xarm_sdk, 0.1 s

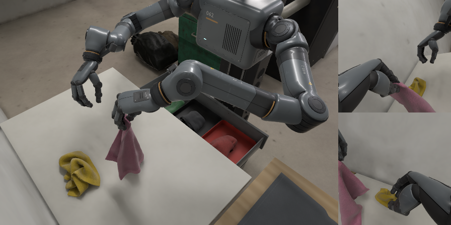R 657 -122 357, 11 49 -87, 99 3 15, 19, tips 17 29 124, 25 65 125, 6 65 124, -14 65 121. L 656 77 432, 24 -27 -93, -77 54 -35, 0, tips 16 -39 124, 24 -51 125, 6 -51 126, -13 -48 121. Base. Camera 872 490 953, -46 -49 -74, -73 69 0
right.set_servo_cartesian([656.7, -121.9, 357.1, 170.2, -28.4, 96.6])
right.set_gripper_position(168)
right.move_thumb(16.7, 29.2, 123.6)
right.move_index(25.1, 64.6, 124.6)
right.move_middle(5.6, 64.5, 124.4)
right.move_ring(-14.2, 65.0, 121.2)
left.set_servo_cartesian([656.4, 76.8, 431.9, -159.6, -4.4, -126.4])
left.set_gripper_position(0)
left.move_thumb(15.5, -38.8, 124.4)
left.move_index(23.8, -51.2, 125.2)
left.move_middle(5.6, -51.2, 126.2)
left.move_ring(-12.7, -48.1, 121.2)
base.move(0.0, 0.0, 0.0)

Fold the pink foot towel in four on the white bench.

right.set_servo_cartesian([653.2, -122.2, 344.9, 172.2, -36.2, 96.5])
right.set_gripper_position(226)
right.move_thumb(16.7, 27.1, 123.6)
right.move_index(25.1, 66.6, 124.6)
right.move_middle(5.6, 66.5, 124.4)
right.move_ring(-14.2, 67.0, 121.2)
left.set_servo_cartesian([653.3, 78.5, 437.6, -159.5, -3.7, -132.4])
left.move_thumb(21.4, -74.1, 107.2)
left.move_index(22.0, -30.6, 115.5)
left.move_middle(5.6, -38.2, 119.3)
left.move_ring(-13.2, -48.4, 121.2)
